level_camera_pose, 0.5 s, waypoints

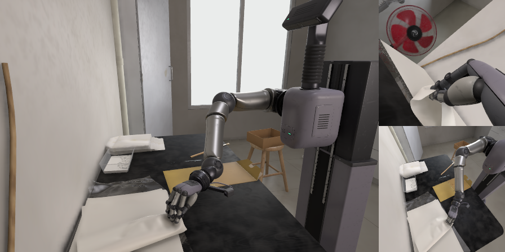R -38 399 510, -41 74 -53, -46 -67 -58, 0, tips 12 33 105, 18 41 105, 4 40 106, -11 39 102. Camera 439, 0 28 96, 100 1 0
R490600378459574447454433442000t500500500i500500500m500500500r500500500

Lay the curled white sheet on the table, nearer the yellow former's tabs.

R497590378t502515495i499494498m500496498r500499500
